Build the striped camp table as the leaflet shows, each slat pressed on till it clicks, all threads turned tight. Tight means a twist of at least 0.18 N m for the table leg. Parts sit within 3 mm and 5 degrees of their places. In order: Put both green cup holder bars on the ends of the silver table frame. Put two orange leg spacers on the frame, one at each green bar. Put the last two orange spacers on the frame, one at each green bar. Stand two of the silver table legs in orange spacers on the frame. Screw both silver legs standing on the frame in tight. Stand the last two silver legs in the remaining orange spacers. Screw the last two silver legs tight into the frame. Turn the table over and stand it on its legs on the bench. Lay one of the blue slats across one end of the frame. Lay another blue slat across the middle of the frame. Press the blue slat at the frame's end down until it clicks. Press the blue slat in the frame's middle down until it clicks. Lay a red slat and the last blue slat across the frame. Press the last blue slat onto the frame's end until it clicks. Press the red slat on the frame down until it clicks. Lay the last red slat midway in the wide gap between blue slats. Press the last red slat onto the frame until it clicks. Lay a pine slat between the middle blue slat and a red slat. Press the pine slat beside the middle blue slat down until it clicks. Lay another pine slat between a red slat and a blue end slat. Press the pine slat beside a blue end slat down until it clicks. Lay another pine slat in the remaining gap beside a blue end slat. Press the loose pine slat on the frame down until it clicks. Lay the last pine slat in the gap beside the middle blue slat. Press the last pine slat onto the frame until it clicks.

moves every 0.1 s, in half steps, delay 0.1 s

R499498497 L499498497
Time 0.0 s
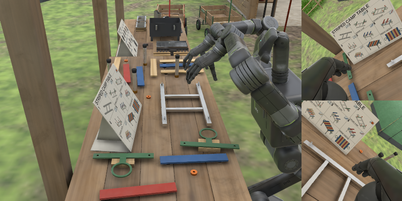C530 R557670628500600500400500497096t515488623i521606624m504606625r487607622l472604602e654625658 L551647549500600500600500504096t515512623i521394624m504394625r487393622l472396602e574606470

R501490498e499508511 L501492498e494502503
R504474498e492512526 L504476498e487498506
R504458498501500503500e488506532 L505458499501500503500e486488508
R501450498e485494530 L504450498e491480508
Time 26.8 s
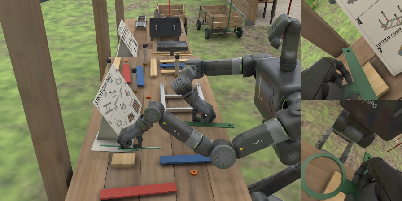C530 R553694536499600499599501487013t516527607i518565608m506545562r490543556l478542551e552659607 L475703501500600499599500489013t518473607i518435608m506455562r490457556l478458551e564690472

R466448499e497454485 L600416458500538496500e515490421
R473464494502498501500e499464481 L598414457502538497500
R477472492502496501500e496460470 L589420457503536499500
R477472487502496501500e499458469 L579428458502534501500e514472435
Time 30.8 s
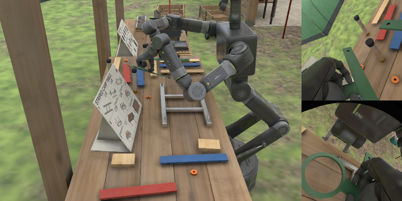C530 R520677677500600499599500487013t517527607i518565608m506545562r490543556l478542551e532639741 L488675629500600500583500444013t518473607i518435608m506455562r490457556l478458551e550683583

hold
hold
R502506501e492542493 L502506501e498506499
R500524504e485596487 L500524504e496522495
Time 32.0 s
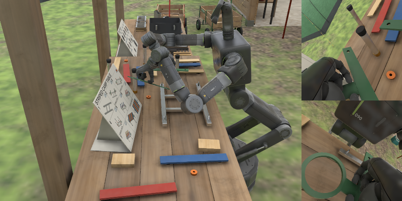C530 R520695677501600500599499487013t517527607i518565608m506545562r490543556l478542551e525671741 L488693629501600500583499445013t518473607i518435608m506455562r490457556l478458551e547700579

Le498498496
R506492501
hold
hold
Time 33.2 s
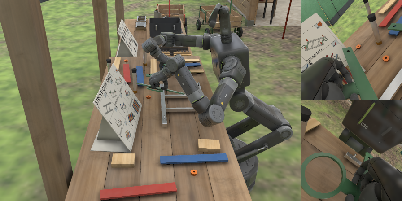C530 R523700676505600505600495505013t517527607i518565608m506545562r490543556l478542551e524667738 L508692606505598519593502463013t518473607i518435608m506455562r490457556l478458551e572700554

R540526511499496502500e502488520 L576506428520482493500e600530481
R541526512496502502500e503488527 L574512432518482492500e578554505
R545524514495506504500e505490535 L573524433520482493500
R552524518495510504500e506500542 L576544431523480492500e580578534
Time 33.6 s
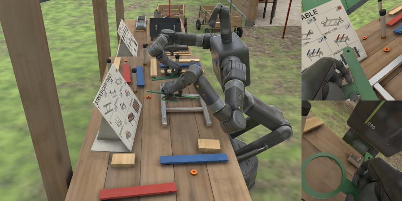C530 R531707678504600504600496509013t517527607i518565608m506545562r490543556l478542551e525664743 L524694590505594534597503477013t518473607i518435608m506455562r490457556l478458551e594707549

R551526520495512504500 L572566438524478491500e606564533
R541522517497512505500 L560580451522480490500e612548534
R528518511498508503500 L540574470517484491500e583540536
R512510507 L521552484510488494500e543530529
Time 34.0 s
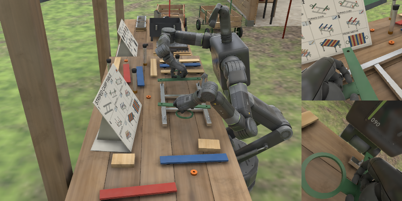C530 R541713681500600501600500501013t517527607i518565608m506545562r490543556l478542551e526665752 L538706578504586551600500492013t518473607i518435608m506455562r490457556l478458551e614721557

R504504505 L506526494504494498500
R501502503 L503512499501498498500
L502504501
hold
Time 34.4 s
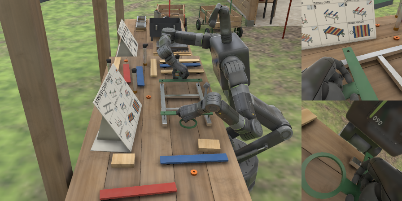C530 R542715682500600501600500500013t517527607i518565608m506545562r490543556l478542551e526666753 L541714575503583555600498498013t518473607i518435608m506455562r490457556l478458551e620725561

Lt501491495i501510496r500499500
hold
hold
hold
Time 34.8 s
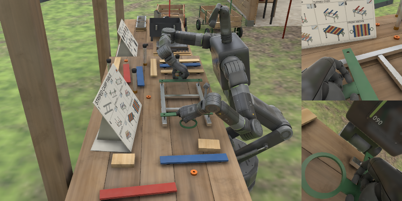C530 R542715682500600501600500500013t517527607i518565608m506545562r490543556l478542551e526666753 L541714575503583555600498498013t518473607i518435609m506455562r490457556l478458551e620725561

hold
R502498504 L501498505
hold
hold
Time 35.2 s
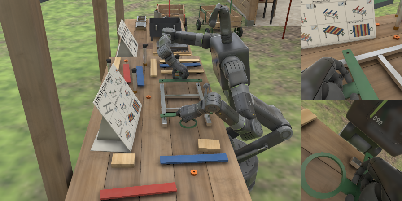C530 R542715682500600501600500500013t517527607i518565608m506545562r490543556l478542551e526666753 L541715576503583555600498498013t519473607i518435609m506455562r490457556l478458551e620726561

hold
L503496499502502504500
R502500501499502502500 L505496499506502510500
R502504501 L505498499505502512500
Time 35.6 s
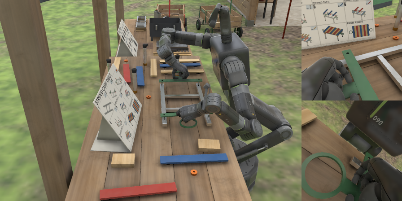C530 R542715682500600501600500500013t517527607i518565608m506545562r490543556l478542551e526666754 L541714576502583556600500497013t519473607i518434609m506455562r490457556l478458551e620726562

R502506501 L504500500t499492496
R502506501 L502502501
R502506501 L502506501
R503508502 L502508501
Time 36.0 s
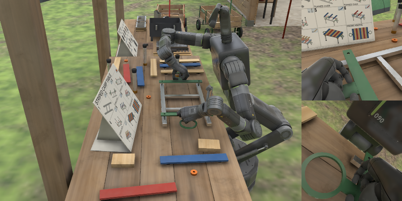C530 R542717682499600500600501499013t517527607i518565608m506545562r490543556l478542551e526667754 L541715575499582558600504497013t518473607i518434609m506455562r490457556l478458550e621728564

R502508504 L503506502
R501506503 L502506504
R502506501 L501508503
R502506501 L502508501
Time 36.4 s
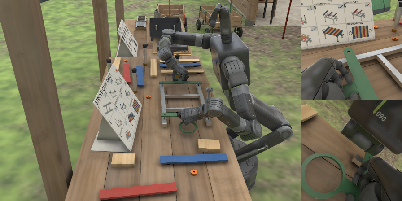C530 R542719682499600500600501499013t517527607i518565608m506545562r490543556l478542551e526668754 L541718575499582558600504497013t518473607i518434609m506455562r490457556l478458551e622729565

R502506501 L502508501
R502506501 L502506501
R501508503 L502508501
R501508503 L501508503
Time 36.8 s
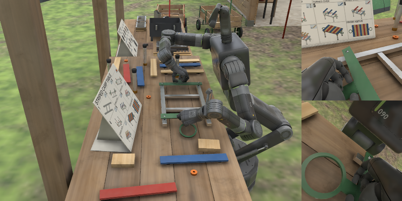C530 R542721682499600500600501499013t517527607i518565608m506545562r490543556l478542551e526670754 L541720575499582558600504497013t518473607i518434609m506455562r490457556l478458551e622730566

R502494501 L501496503
R502490501
hold
hold
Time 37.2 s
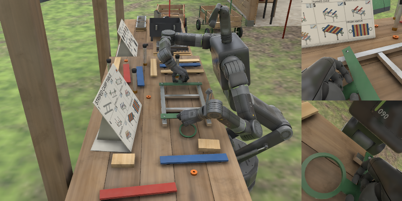C530 R542721682499600500600501499013t517527607i518565608m506545562r490543556l478542551e526670754 L541720575499582558600504496013t518473607i518434609m506455562r490457556l478458550e622730566

hold
Li502511494
L502496504
L502492504
L501486503
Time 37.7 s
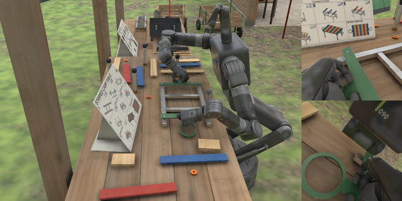C530 R542721682499600500600501499013t517527607i518565608m506545562r490543556l478542551e526670754 L541720575499582558600504497013t518473607i518434608m506455562r490457556l478458551e622730566

L502480501
L503476502495500501500
L502476504490500501500
L502480504486500501500
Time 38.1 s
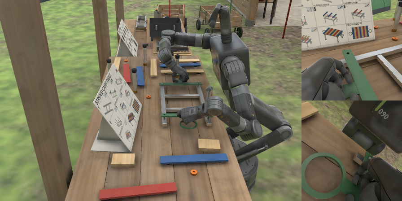C530 R542721682499600500600501499013t517527607i518565608m506545562r490543556l478542551e526670754 L541716576498583555600504496013t518473607i518434609m506455562r490457556l478458550e622729565

L503488502478500501500
L503492502476498502500
L502494504483498502500
L502496504490500501500
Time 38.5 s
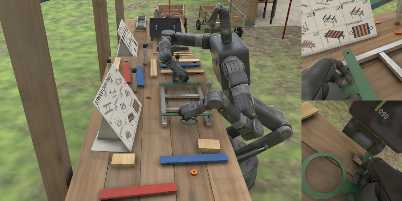C530 R542721682499600500600501499013t517527607i518565608m506545562r490543556l478542551e526670754 L541714575497590543600505497013t518473607i518434609m506455562r490457556l478458550e622726562

hold
hold
hold
R501498503502500501500 L502498501508500498500
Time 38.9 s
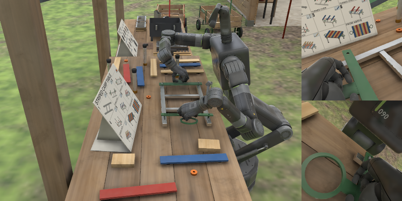C530 R542721682499600500600501499013t517527607i518565608m506545562r490543556l478542551e526670754 L541714575497592540600505496013t518473607i518434609m506455562r490457556l478458550e622726562

R501500503 L501498498522500499500
R502504501 L499500497529500498500
R502506501 L499500497532500497500
R502504501 L501500498522500499500
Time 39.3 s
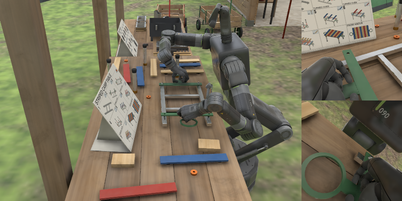C530 R542722682499600501600501499013t517527607i518565608m506545562r490543556l478542551e526670753 L541714575499584554600504497013t518473607i518434609m506455562r490457556l478458550e621727563

R502504501 L502500501
R503504502 L503502502t499492497
R502504504 L502506501500500500500
R501502503 L502506501
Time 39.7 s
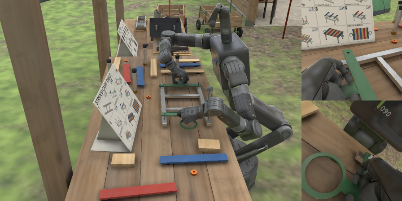C530 R542723682499600501600501499013t517527607i518565608m506545562r490543556l478542551e526671753 L541715575499580560600504497013t517473607i518435609m506455562r490457556l478458550e621729564

L501508503
R502498501 L501508503
L502506501
L502506501
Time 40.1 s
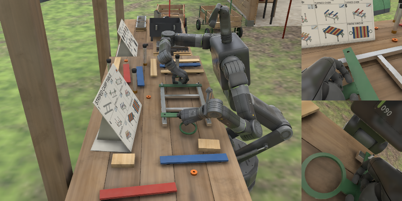C530 R542723682499600501600501499013t517527607i518565608m506545562r490543556l478542551e526672753 L541718575499580560600503497013t517473607i518435608m506455562r490457556l478458550e622729565

L502508501
L502508501
L503506502
L502496501
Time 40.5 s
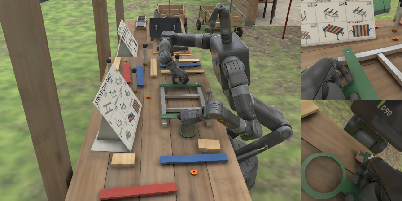C530 R542723682499600501600501499013t517527607i518565608m506545562r490543556l478542551e526672753 L541719575499580560600504497013t518473607i518435608m506455562r490457556l478458550e622730566

hold
hold
hold
hold
hold
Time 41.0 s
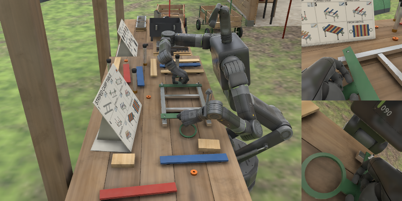C530 R542723682499600501600501499013t517527607i518565608m506545562r490543556l478542551e526672753 L541719575499580560600503497013t518473607i518435608m506455562r490457556l478458550e622730566

hold
L501492503
L501486503
L503478502
L503474502497500501500
L502474504490500501500
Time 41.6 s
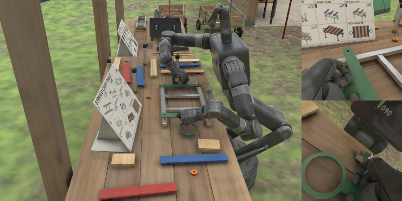C530 R542723682499600501600501499013t517527607i518565608m506545562r490543556l478542551e526672753 L541717575499580560600503497013t517473607i518435608m506455562r490457556l478458550e622729565

L502480504481500501500
L501486505474500501500
L501492505468500503500
L501494505467500502500
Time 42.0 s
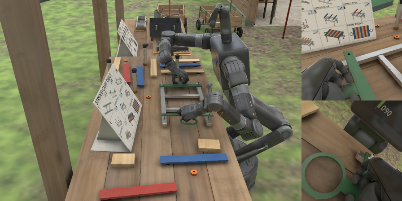C530 R542723682499600501600501499013t517527607i518565608m506545562r490543556l478542551e526672753 L541714575498587549600504497013t517473607i518435608m506455562r490457556l478458550e621726562

L502494504468498503500
L502496504476498502500
L502496504486500501500
L501496503493500500500
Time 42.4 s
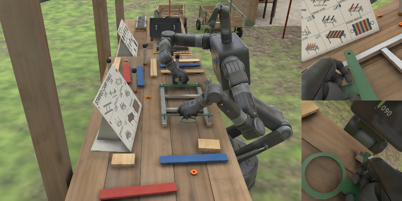C530 R542723682499600501600501499013t517527607i518565608m506545562r490543556l478542551e526672753 L541714575497596529600504497013t517473607i518435608m506455562r490457556l478458550e622723560

hold
hold
hold
L502498501506500501500
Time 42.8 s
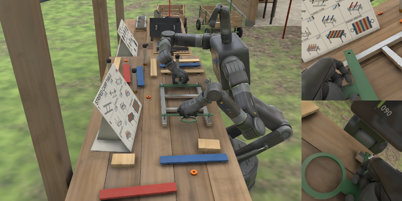C530 R542723682499600501600501499013t517527607i518565608m506545562r490543556l478542551e526672753 L541714575497597526600504497013t517473607i518435608m506455562r490457556l478458550e622722559

L502498501518500501500
L503498499525500501500
L503498499528500500500
L501498498528498500500
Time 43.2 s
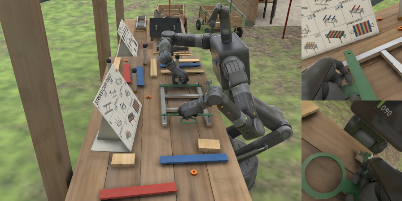C530 R542723682499600501600501499013t517527607i518565608m506545562r490543556l478542551e526672753 L541714575497592539600504498013t517473607i518435608m506455562r490457556l478458550e622724561

L501500498528498500500
L503500499522500501500
L502500501511500501500
L501502503
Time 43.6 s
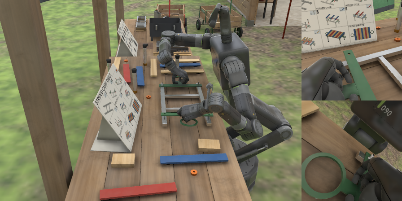C530 R542723682499600501600501499013t517527607i518565608m506545562r490543556l478542551e526672753 L541714575496584555600505499013t516473607i518435608m506455562r490457556l478458550e622727564

L501504503t501492496
L502506501
L502508501
L502508501
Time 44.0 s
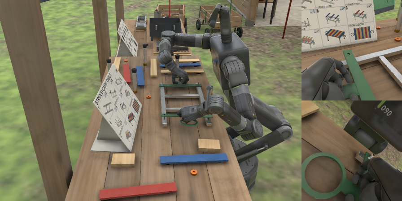C530 R542723682499600501600501499013t517527607i518565608m506545562r490543556l478542551e526672753 L541716575496584555600505499013t517473607i518435608m506455562r490457556l478458550e622728565

L502508501
L502508501
L503508502
L503508502
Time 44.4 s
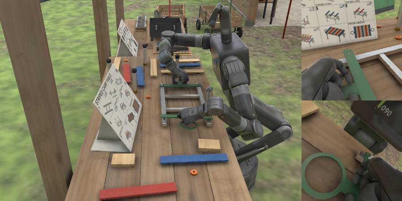C530 R542723682499600501600501499013t517527607i518565608m506545562r490543556l478542551e526672753 L541718575496584555600505499013t517473608i518435608m506455562r490457556l478458550e623729566

L502508501t502491495
L502506501
L501506503
L501508503
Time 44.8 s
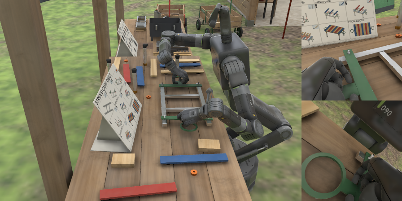C530 R542723682499600501600501499013t517527607i518565608m506545562r490543556l478542551e526672753 L541720575496584555600505499013t517473607i518435608m506455562r490457556l478458550e624730567

L502508501
L502504501
hold
hold
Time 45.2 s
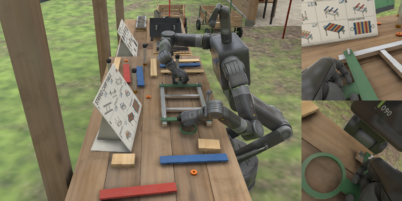C530 R542723682499600501600501499013t517527607i518565608m506545562r490543556l478542551e526672753 L541722575496584555600505499013t518473607i518435608m506455562r490457556l478458550e624731568

hold
R502496501t500505498i501495498 Lt500496498i500506498
R502492501t501500500i500499500 L501492503t501500500i500501500
Rt500499500i500501500 Lt500501500i500499500
R501494503t500498500i500502500 L502494501t500502500i500498500
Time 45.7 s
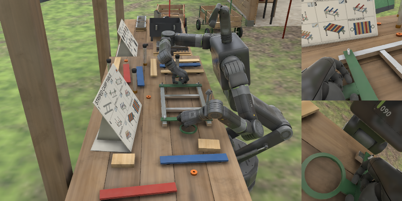C530 R542723682499600501600501499013t517527607i518565608m506545562r490543556l478542551e526671753 L541722575496584555600505499014t518473607i518435609m506455562r490457556l478458550e624731568

R501490503t499497500i500503500 L503490502t499504500i500495500m500501502r500501501l500501501
R501482503t499493500i499508500m500499505r500498504l501498502 L503480502t499509501i499491500m500502506r500500503l501503503
R502472501t498492500i498510500m500498507r500499504l500499503 L502470501t498508500i498490499m500502507r500501505l500501504
R502466501i499508499m500499508r500498507l501498506 L501466503m500501507r500503505l501502504
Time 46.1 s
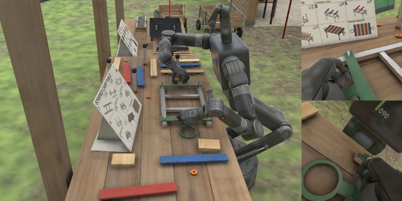C530 R542720682499600501600501499022t516521607i517571608m506544565r490542558l478541552e526670753 L541719575496584555600505500023t517480608i518428608m506456566r490457558l478460552e624730567

R502470501t500497499m500500506r500500504 L501470503m500500506r500502505l501501505
R503478502m500500505r500500503l500500503 L502478501r500501504
R501488503r500500502l500500502 L502486501l500499503
Rr500500502l500500502 Lr500500502l500500502
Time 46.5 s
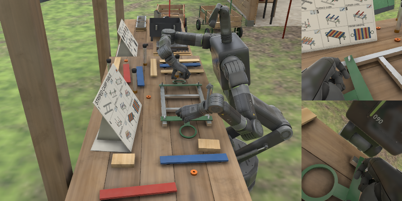C530 R542715682499600501600501499028t516517607i516577607m506543573r490541563l478540557e526668753 L541714575496584554600505499029t516483607i516423607m506457573r490460564l479461558e622728564

Lm500500501
Rr500499501 Lr500500501
Rr500499501
R503498502
Rr500500501 L502498501
hold
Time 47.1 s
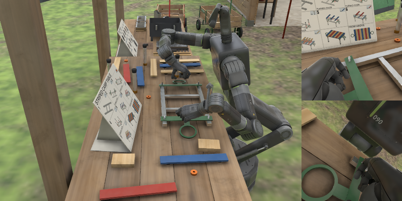C530 R542715682499600501600501499028t516517606i516577607m506543574r490540565l478539559e526668753 L541714575496584555600505499029t516483607i516423607m506457574r490460566l479461559e622727564

hold
L502496501
Lt501502504i500497506m500500504
Lt502509512i501488514m499495522
Lt502519516i504479516m499471544
Lt498524511i505478509m500448543
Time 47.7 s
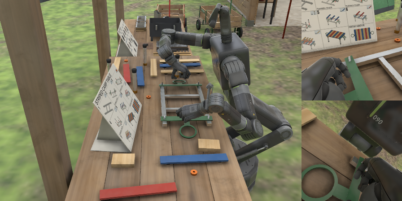C530 R542715682499600501600501499028t516517606i516577607m506543574r490540566l478539559e526668754 L541714575496584555600505499040t517489616i516413619m506455590r490460566l479461559e622727563

Lt499518504i505489503m501445525
Lt499510500i504497501m501466506
Lt499504499i503498500m501484500
hold
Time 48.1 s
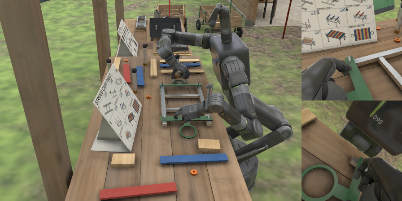C530 R542715682499600501600501499028t516517606i516577607m506543574r490540566l478539559e526668754 L541714575496584555600505499096t516511623i522396625m506398625r490460566l479461559e622727563

hold
Rt500499501i500501502m500500501 Li500499500
Rt501495508i500507510m499501512
Rt503487515i502517516m498515535
Rt498477515i505522514m499537546
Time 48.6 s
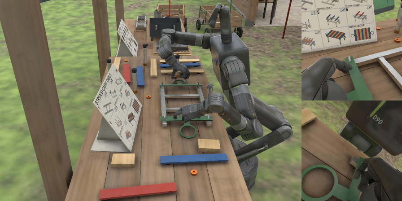C530 R542715682499600501600501499031t516515609i516580611m506543577r490540566l478539559e526668754 L541714575496584555600505499096t515512623i523395625m506394625r490460566l479461559e622727563

Rt499477508i507518506m501557536
Rt498486502m502546516
Rt499494499i503504499m501528502
Rt499498499
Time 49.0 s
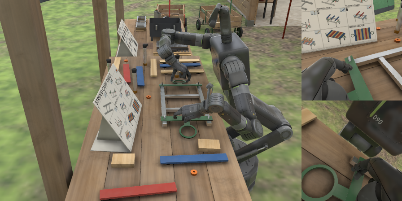C530 R542715682499600501600501499095t516490624i523604625m506596626r490540566l478539559e526668754 L541714575496584555600505499096t515512623i523396625m506394625r490460566l479461559e622727563

hold
R501496503t500506501i500494501m500498500 L501496503t500494502i500502501m500503500
R498482503500510500500t500512501i500488501m500491500 L497480505502504501500t500489502i500508501m500508501
R495464504500524500500t500516501i500485501m500488500e507476520 L490460510505508503500t500486501i500512500m500513500
